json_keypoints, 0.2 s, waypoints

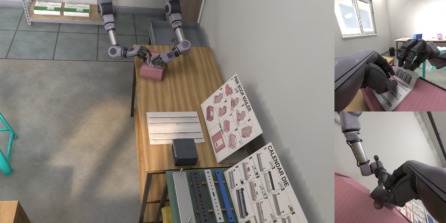R 436 -33 903, 49 75 -44, 22 38 90, 20, tips 15 28 125, 22 63 125, 5 63 125, -11 40 66, -27 38 59. L 474 -2 886, -36 -52 -77, -50 81 -31, 13, tips 17 -34 124, 22 -62 126, 5 -62 126, -11 -40 66, -27 -38 60. Base. Camera 1795 -677 2039, -57 37 -73, 40 90 14
{"right": {"points": [376.7, -123.1, 956.2, 431.4, -40.7, 885.5, 440.1, -25.3, 921.4], "thumb": [14.6, 28.1, 125.2], "index": [21.9, 63.1, 125.1], "middle": [5.0, 63.3, 124.9], "ring": [-11.3, 40.2, 65.9], "little": [-27.1, 37.8, 59.0]}, "left": {"points": [517.2, 60.2, 979.2, 465.9, 10.9, 881.2, 482.3, -15.5, 891.4], "thumb": [17.1, -34.2, 124.1], "index": [21.8, -62.0, 125.7], "middle": [5.0, -61.6, 125.6], "ring": [-11.3, -40.2, 66.4], "little": [-27.0, -37.5, 59.8]}, "base": [0.0, 0.0, 0.000]}

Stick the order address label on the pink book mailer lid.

{"right": {"points": [372.4, -130.0, 958.2, 427.2, -47.5, 887.5, 435.8, -32.1, 923.4], "thumb": [14.6, 29.1, 123.2], "index": [21.9, 65.1, 125.1], "middle": [5.0, 65.3, 124.9], "ring": [-11.5, 39.7, 65.3], "little": [-27.4, 37.8, 59.1]}, "left": {"points": [515.3, 59.7, 972.2, 461.4, 16.2, 871.5, 484.6, -21.3, 886.0], "thumb": [1.1, -20.2, 124.1], "index": [21.6, -62.2, 125.8], "middle": [5.0, -61.7, 125.7], "ring": [-11.3, -40.2, 66.5], "little": [-27.0, -37.5, 59.9]}, "base": [0.1, 0.0, 0.000]}
